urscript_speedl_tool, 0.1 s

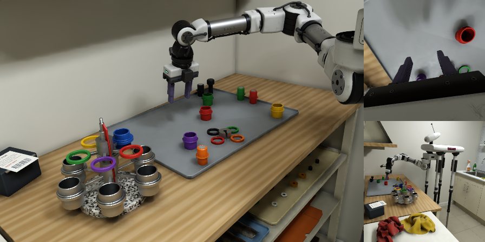R -30 408 1103, -12 98 17, 82 0 57, 57. Base. Camera 541, -2 41 91, 100 5 0

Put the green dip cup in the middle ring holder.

speedl(in_tool([0.092, 0.207, 0.065, 0.06, 0.00, -0.28]), a=5)
rq_move(124)
set_base([0.000, 0.000, 0.00])
